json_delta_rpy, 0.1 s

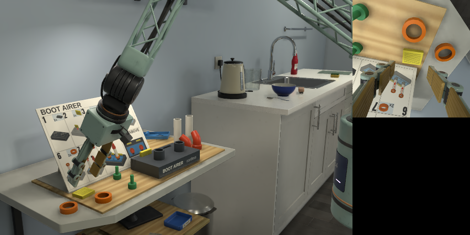R 945 233 84, 47 -19 -86, 37 93 0, 78. Base. Camera 486 1211 518, 17 -96 -24, -99 -17 0

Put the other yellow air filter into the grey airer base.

{"arm": {"position": {"x": 1.1, "y": -0.2, "z": -5.6}, "grip": 0.40}}
